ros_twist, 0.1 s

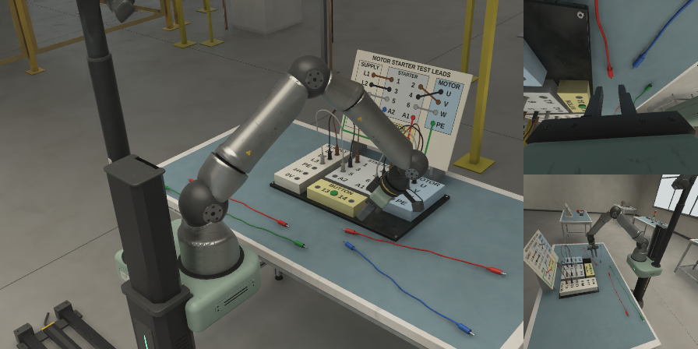R 475 -145 924, -12 56 -82, -98 -21 0, 26. Base. Camera -710 -1002 1888, 60 63 -49, 70 -71 -7

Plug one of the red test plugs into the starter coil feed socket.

twist: {linear: {x: -0.016, y: 0.082, z: -0.099}, angular: {x: 0.45, y: 0.09, z: 0.04}}
gripper: {position: 0.026}
cmd_vel: {linear: {x: 0.000, y: 0.000}, angular: {z: 0.00}}
